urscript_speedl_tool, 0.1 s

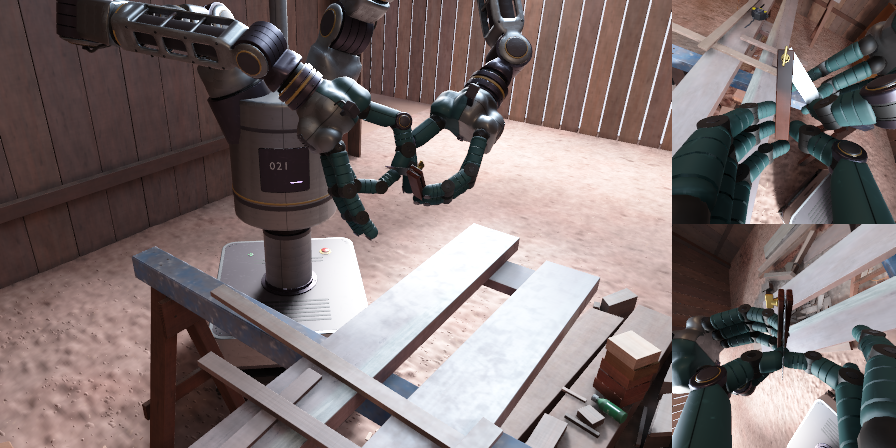R 124 406 997, 74 67 -4, -61 65 -46, 0, tips 0 -14 206, 37 125 232, 0 8 209, -37 124 232. L 169 434 1008, -56 62 -55, -82 -32 47, 17, tips 0 21 230, 37 -23 234, 0 -25 235, -37 0 229. Camera 1393, 0 45 89, 100 0 0

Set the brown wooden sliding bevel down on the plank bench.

speedl(in_tool([0.006, 0.002, -0.040, -0.04, -0.15, 0.02]), a=5) # right
rq_move(255) # right
set_thumb([0.000, 0.000, 0.000]) # right
set_index([0.000, 0.000, 0.000]) # right
set_middle([0.000, 0.000, 0.000]) # right
set_ring([0.000, 0.000, 0.000]) # right
speedl(in_tool([0.000, 0.000, 0.000, 0.00, 0.00, 0.00]), a=5) # left
rq_move(252) # left
set_thumb([0.000, 0.000, 0.000]) # left
set_index([0.000, 0.000, 0.000]) # left
set_middle([0.000, 0.000, 0.000]) # left
set_ring([0.000, 0.000, 0.000]) # left
